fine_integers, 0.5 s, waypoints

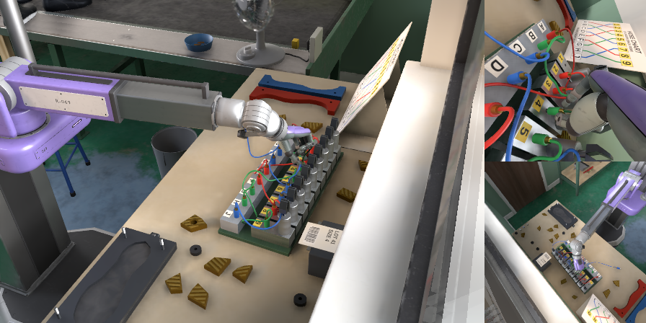R 852 203 88, 42 -7 -91, 16 99 0, 0, tips 15 39 122, 15 69 123, 6 37 87, -9 31 79, -18 32 70. Base. Camera 1186 -884 962, -34 72 -61, 92 40 -4
85194,20261,8785,2226,26957,-455,0,1536,3931,12232,1481,6887,12296,635,3651,8726,-854,3143,7851,-1789,3213,7034,0,0,0

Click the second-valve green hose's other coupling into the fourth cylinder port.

85198,20270,8787,2226,26957,-454,40,1628,4887,11934,1678,5806,12197,627,3613,8476,-854,3045,7652,-1789,3213,6935,2,-1,-3
